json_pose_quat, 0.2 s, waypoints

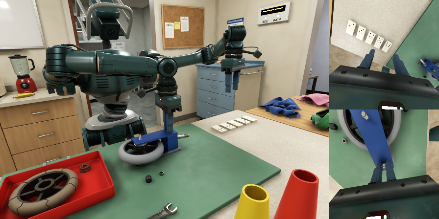R 461 74 99, -1 -1 -100, -100 9 1, 12. L 458 386 195, 1 0 -100, 27 -96 0, 53. Base. Camera 970 -215 360, -83 46 -31, 49 87 -5
{"right": {"position": [0.461, 0.074, 0.099], "rotation": [0.004, 0.676, -0.737, 0.000], "gripper": 0.012}, "left": {"position": [0.458, 0.386, 0.195], "rotation": [0.001, -0.991, -0.137, -0.005], "gripper": 0.053}, "base": [0.000, 0.000, 0.000]}

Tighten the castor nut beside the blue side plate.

{"right": {"position": [0.461, 0.075, 0.098], "rotation": [0.004, 0.465, -0.885, -0.002], "gripper": 0.007}, "left": {"position": [0.458, 0.386, 0.194]}}
